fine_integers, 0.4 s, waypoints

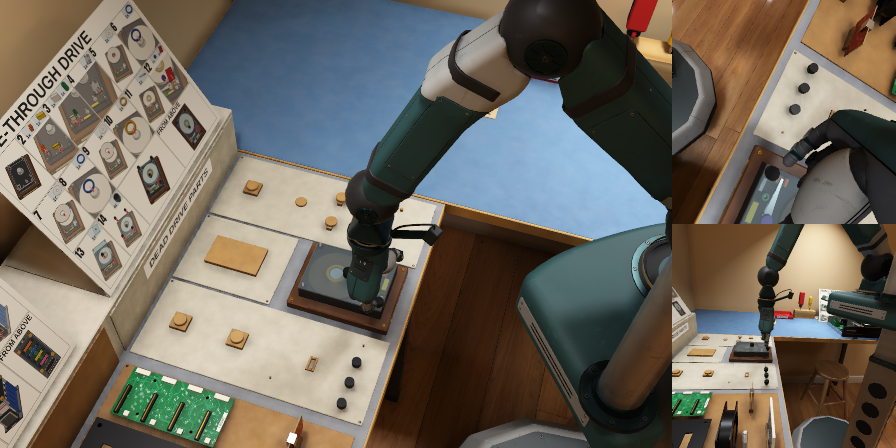R 302 315 107, 37 -47 -80, -47 65 -60, 49, tips 15 3 124, 15 90 125, 6 44 74. Base. Camera -340 606 1145, 59 -19 -79, -31 -95 0
30246,31545,10750,-8695,26561,-8703,4861,1541,334,12437,1485,9017,12498,645,4374,7396,0,0,0

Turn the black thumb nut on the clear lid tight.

30366,32558,10550,-18281,18786,-6294,4865,1520,282,12433,1573,9062,12583,569,4391,7393,18,2,1
